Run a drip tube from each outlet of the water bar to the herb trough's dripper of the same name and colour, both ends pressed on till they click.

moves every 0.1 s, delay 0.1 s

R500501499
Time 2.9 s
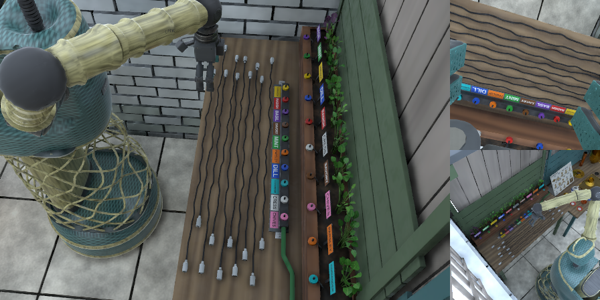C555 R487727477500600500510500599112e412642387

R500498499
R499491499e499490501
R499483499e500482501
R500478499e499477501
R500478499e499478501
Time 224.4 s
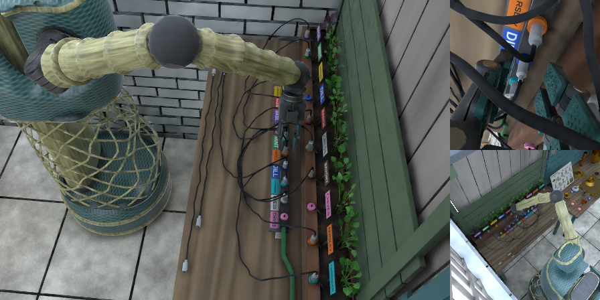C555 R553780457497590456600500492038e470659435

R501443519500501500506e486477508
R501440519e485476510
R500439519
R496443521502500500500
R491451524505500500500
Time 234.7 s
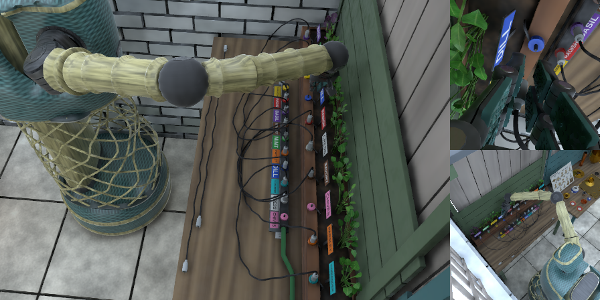C555 R578762503502590543400500507013e474677423

hold
hold
hold
R497505500
R496511499501500499500
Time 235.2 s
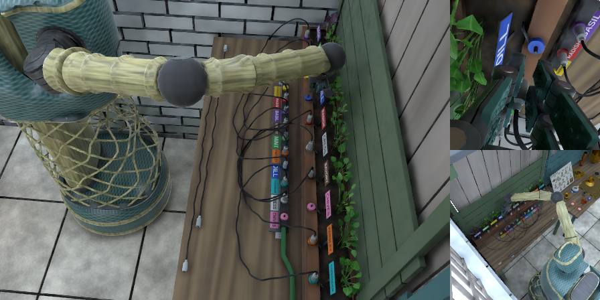C555 R578763503503591542400499509013e474677423

R494517497
R493519496502500500500
R494518497
R496516498
R497513499
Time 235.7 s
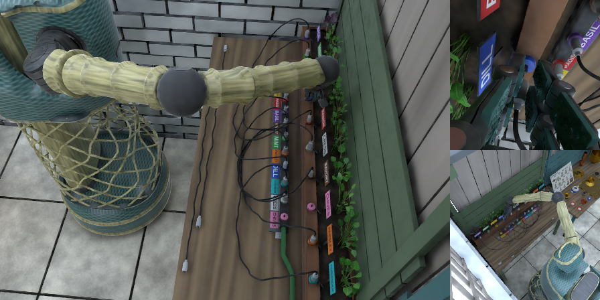C555 R575772501503590544400500509013e474681419

R498510501
R499509501499500499500
R499511501498500499500
R499515501497500500500
R499518501497500501500
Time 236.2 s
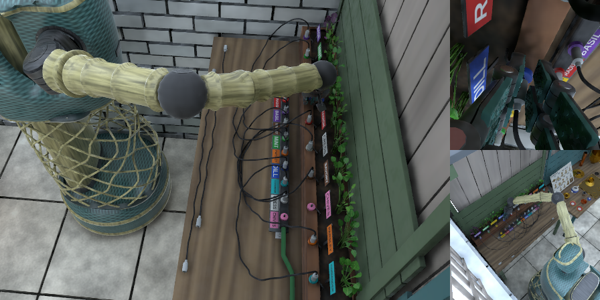C555 R575777501505590544400501508013e475683419

R499521501496500501500
R499523501
hold
R499517501
R499511501497500502500
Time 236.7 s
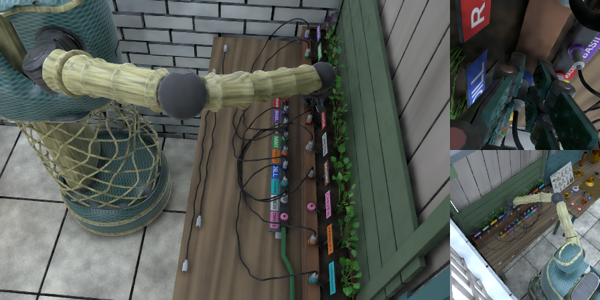C555 R575778501505590544400501509012e475684419

R499505501499500501500
R499501501
R499497501500500500500
hold
hold
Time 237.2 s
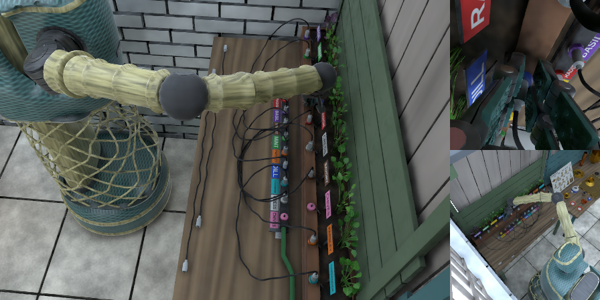C555 R575778501504590544400500508013e475684418

R499498501
R499499501500500500514
hold
R499500501
hold
hold
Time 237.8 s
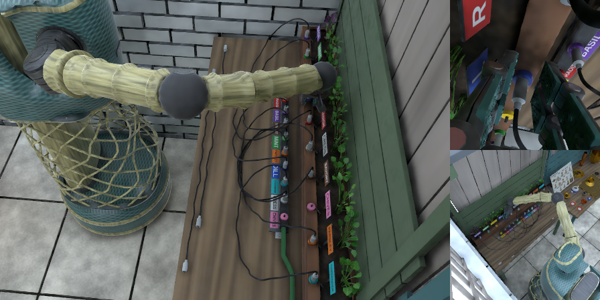C555 R575778501504590544400500508027e475684418

R498497499
R498491497500500500510
R497483495500498500500
R496476494499496500523
R492469499497491500500
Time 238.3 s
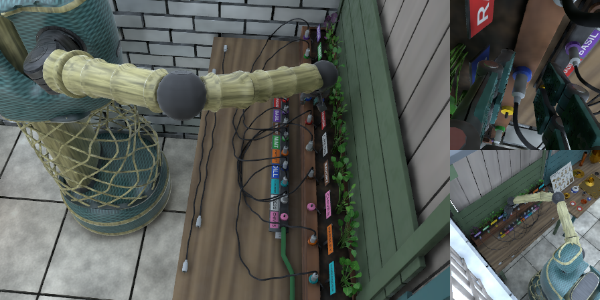C555 R575774499504590544400500507037e473683417

R488466507495484500500
R483469518492477500500
R478474526490471499500
R474481532489468497500
R472487535490468496500
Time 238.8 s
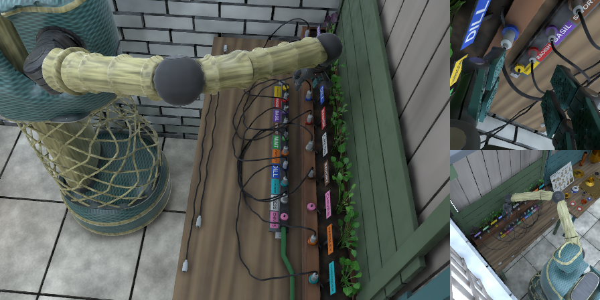C555 R566756506490595531406501467050e473672426

R470492537491468495500
R469495538491468493500
R468497538492468492500
R466497538493468492500
R466497537494468491500
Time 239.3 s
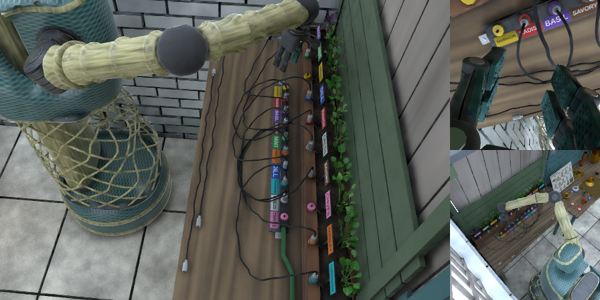C555 R551753524490599509437501422050e474664436

R466497536495468490500
R465496536497468489500
R464498535498469489500
R465499536500469489500
R466503535501469489500
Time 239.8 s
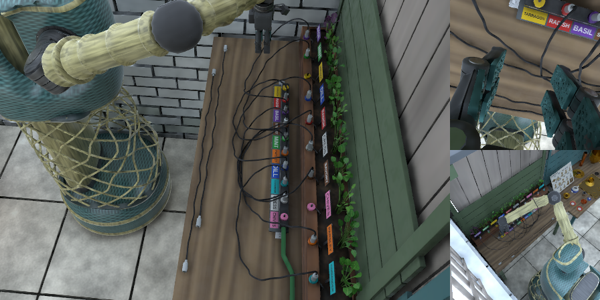C555 R530751545511599500500500400050e471653445

R469506535503469487500
R471509535505470486500
R473513535507470487500
R475516534509471487500
R477517534511471487500
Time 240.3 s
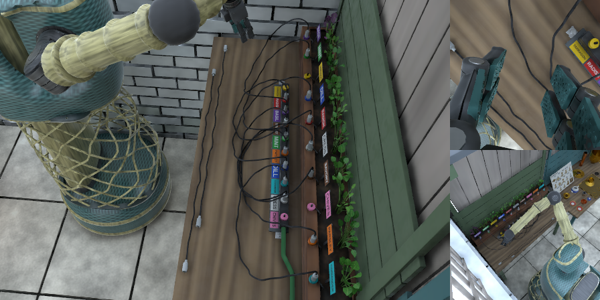C555 R515755562529594517551499414050e471653447

R478517533512470489500
R479518532514470490500
R480519532515471491500
R483524529516474493500e520554479
R489529526518478494500e521564478
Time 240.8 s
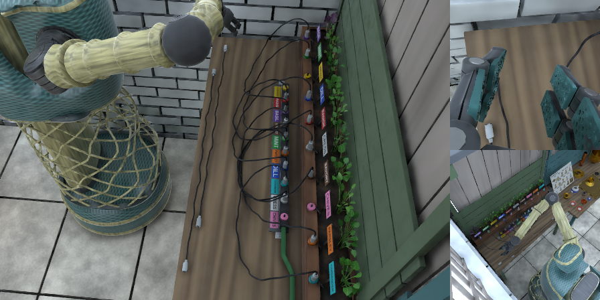C555 R503764580528579554589499455050e478666442

R494536521519483495500e519567480
R498540517519487496500e516571482
R500540514517490497500e512578482
R501538511516492498500e506581480
R502531507513495499500
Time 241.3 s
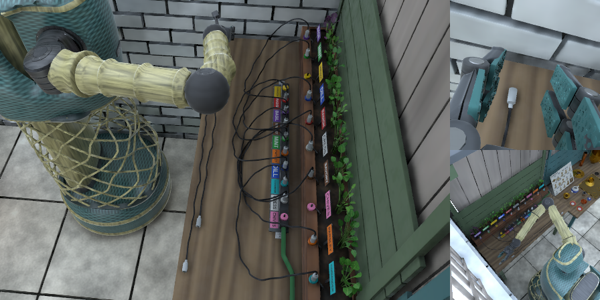C555 R499782591513555583599499486050e488703434

R502522504508497500500
R502512503504499500500
hold
hold
hold
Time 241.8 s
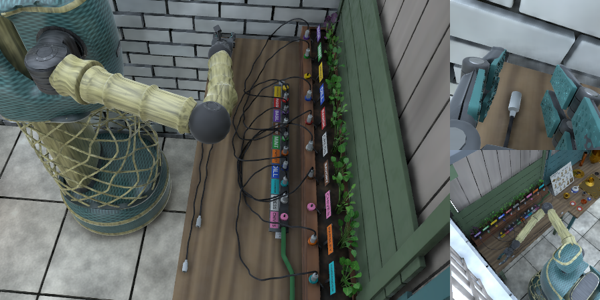C555 R500791594508542590600500492050e488725430

hold
hold
hold
R500502500
hold
hold
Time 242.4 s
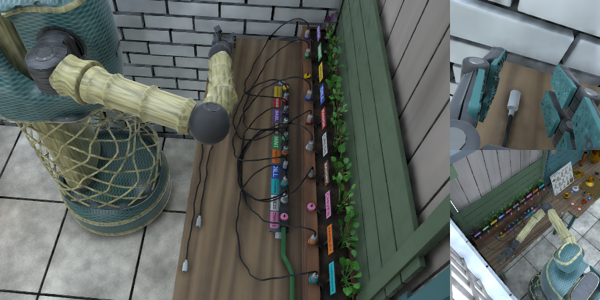C555 R500791593508542590600500491050e488725430

R499506503500500500477
R499512506
R499518508499500500500
R500520508
R499519507
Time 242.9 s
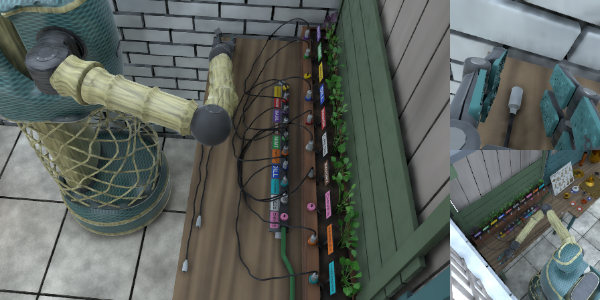C555 R500798596508543590600500491029e490731432

R499515504
R499510502
R499506501
R499503501
hold
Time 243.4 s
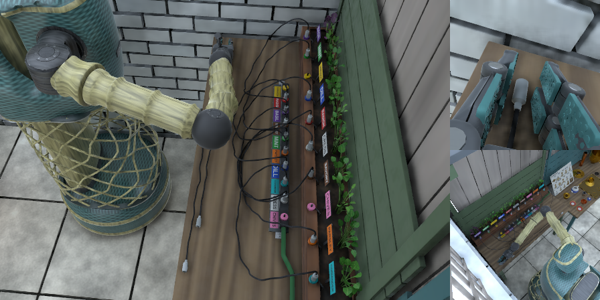C555 R500803597508543590600500491027e490736433

R499501501500500500473
hold
hold
hold
hold
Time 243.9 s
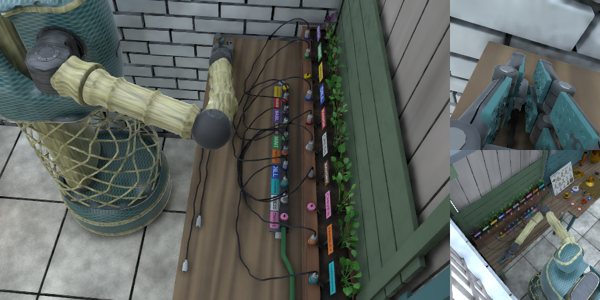C555 R500803597508543590600500491012e490736433

hold
R499497500
R499491499
R499482496
R499475493499501500500
R498469485495504501500
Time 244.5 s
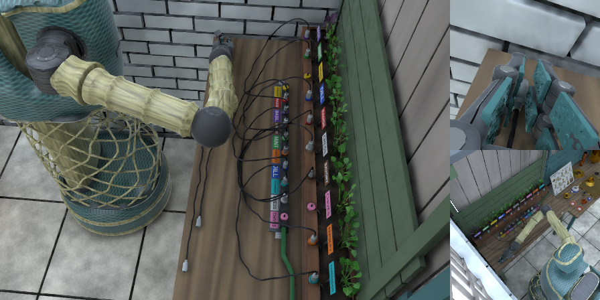C555 R500797595508543590600500491012e489732432

R497464476492507501500
R498461466488511502500e484436478
R497462459484514503500e479443474
R497465457482515505500e478449477
R497466457482515506500e475440481
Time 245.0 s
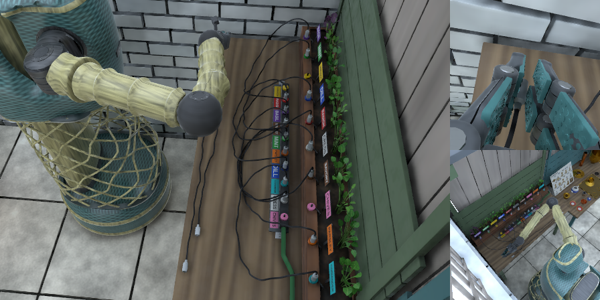C555 R500775575524563574595500469012e481701420

R498466456482515507500e471431488
R499466454482516509500e467431490
R502469451483518510500e466441489
R506474449484519510500e468458486
R509481446486520510500e471473483
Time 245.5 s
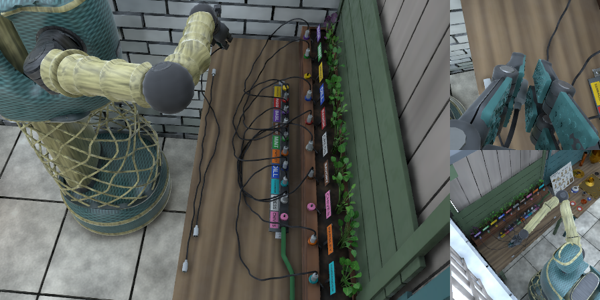C555 R500759552530584545582501443012e468674414

R512488444488522510500e474482481
R513491442489523511500e476489481
R514493441490523511500
R516494441492523511500
R516494440493523512500
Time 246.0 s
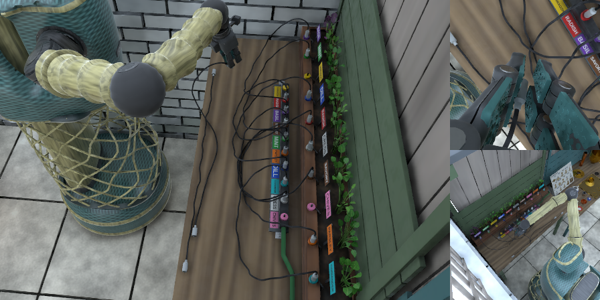C555 R508752516523596514549501413012e451664402

R516494439494523513500
R516494439494523513500
R516494438495523513500e485509481
R516495437497524512500
R517497436498524512500
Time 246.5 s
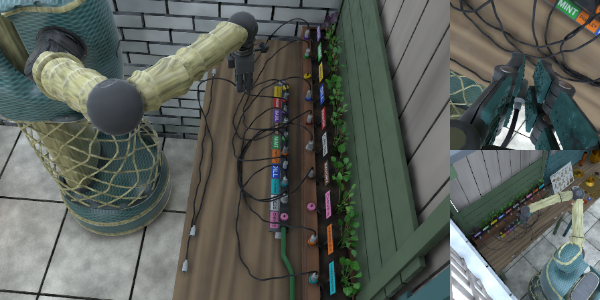C555 R517749482502600501507501400012e441667391

R517498437499523511500
R516500439500523509500
R516502438500524507500
R516503438501525506500e489517484
R516504438502525506500
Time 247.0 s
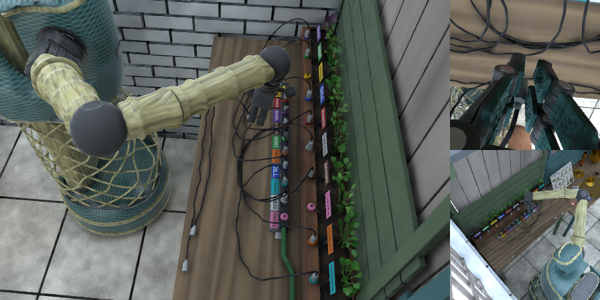C555 R527748448487599506463501407012e433674382

R516505438502524506500
R515504439502524505500
R514504440503524505500
R514505441503524504500
R515511445503524504500
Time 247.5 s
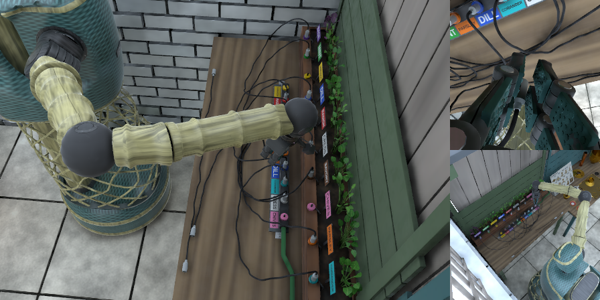C555 R536750414482596521425500434012e429681376

R516518453504524503500e505525493
R519528465505525502500
R521537475505526502500
R520542484505526502500
R517543491505525501500
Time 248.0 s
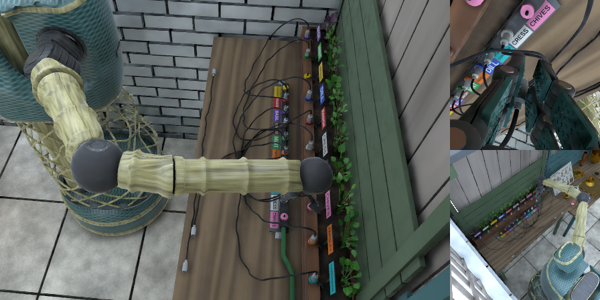C555 R547766396490592537403499475012e433693374

R511538494503523499500
R506531496502520499500
R502521499501514499500
R500513501500508499500
R498506502499504499500
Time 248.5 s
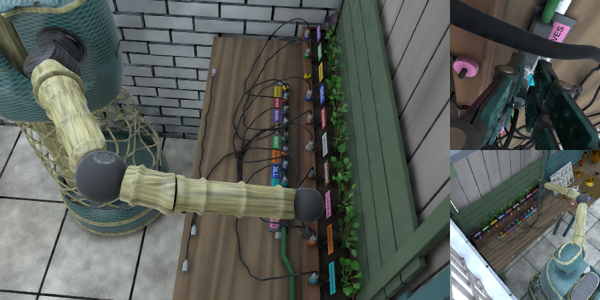C555 R551781394503591542400500506012e431699371

hold
R498500501500500500500
hold
hold
hold
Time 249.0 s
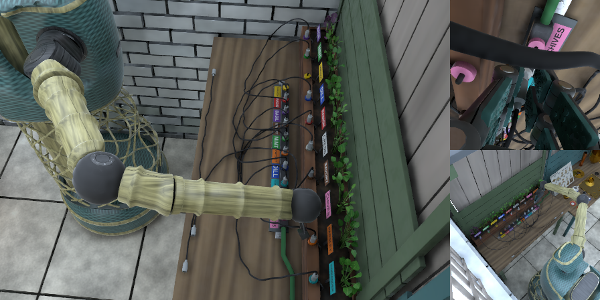C555 R550782394503591542400500508012e431699371

R499499501
R499498501
hold
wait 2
R497505500
R496510498501501500500
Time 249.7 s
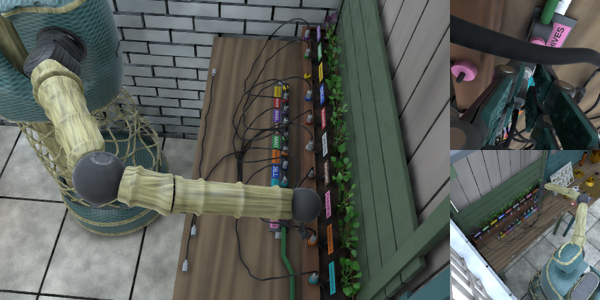C555 R550781394503591542400500508012e431698371

R495516497
R494520496501500500500
R494519497
R495516499501500499500
R497512500
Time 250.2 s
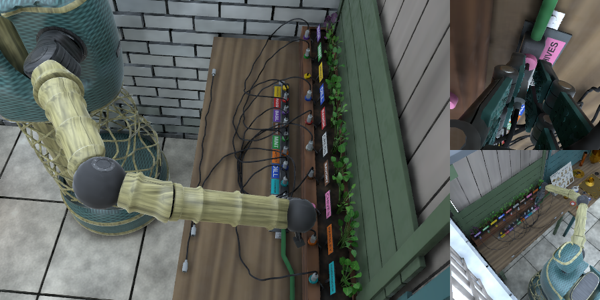C555 R548791392503590544400500508012e430703370

R498509500500500500500
R499509501499500500500
R499511501498500500500
R498514500497500500500
R498517500497500501500
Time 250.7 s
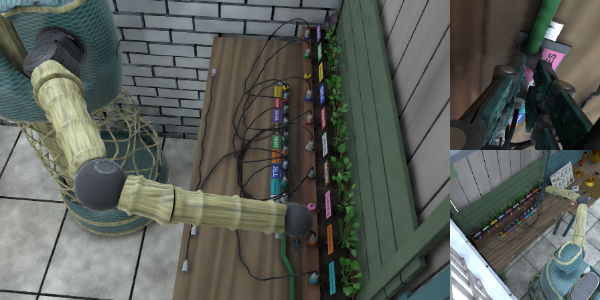C555 R548795391504590544400501508012e430704370

R498520500497500501500
R498520500496500501500
hold
R498516500497500502500
R499511501498500502500
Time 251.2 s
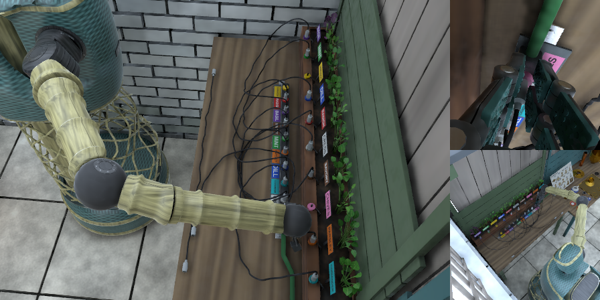C555 R548796391505590543400502508012e431705370

R499505501499500501500
R499501501500501501500
R499497501
R499497501500500500500
hold
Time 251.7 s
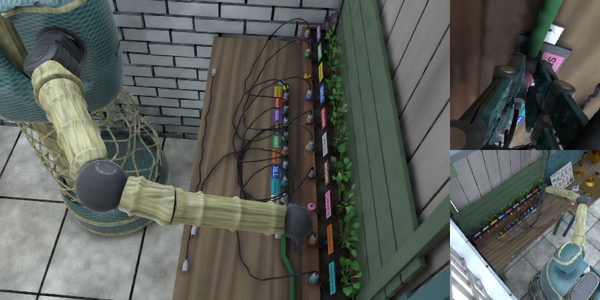C555 R548796391504590544400500508012e430705370

hold
R499498501
R499499501501500500514
R499500501
hold
hold
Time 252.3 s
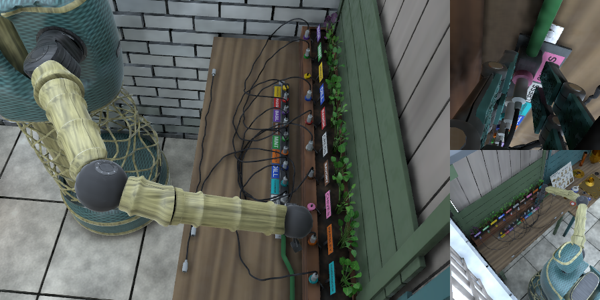C555 R548796391504590544400500508027e430705370

R499499501
R499495499
R499489496
R498479492
R498469488500500500508
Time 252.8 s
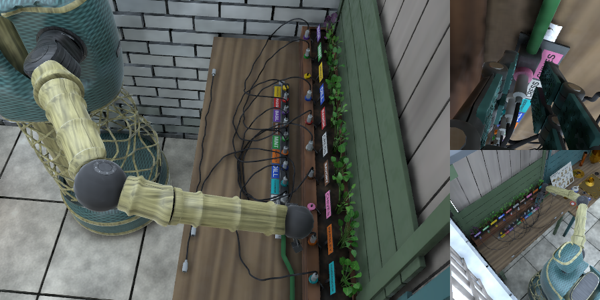C555 R548793390504590544400500508027e430704369

R497460484
R498452483500500500515
R498446483
R498442484499500501506
R498438484
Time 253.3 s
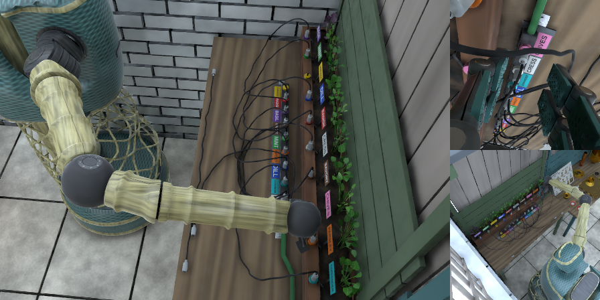C555 R547764379504590544400500508050e425695369

R497437485
R490443489497500500500
R481453493493500501500
R466469500488499501500
R455484507483499502500e460494487
